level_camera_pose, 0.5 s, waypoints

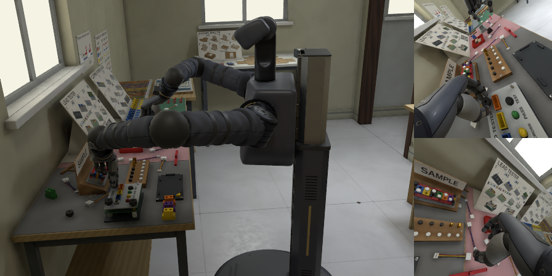R -233 495 1486, 0 100 0, -91 0 41, 29, tips 15 16 124, 15 78 125, 6 43 74, -10 40 66, -22 39 60. L -333 588 1197, 1 100 0, 23 0 -97, 19, tips 14 -30 125, 24 -65 125, 6 -64 126, -10 -40 66, -21 -39 59. Base. Camera 659, -1 35 94, 100 4 0
R442624622500600500409500541029t500500500i500500500m500500500r500500500l500500500 L417647549501600500523500403019t500500500i500500500m500500500r500500500l500500500 B500500500

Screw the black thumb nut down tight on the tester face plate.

Rm500499499 L417647549500600500467500406002t501492497i500503500m500503499r500500495l500500495
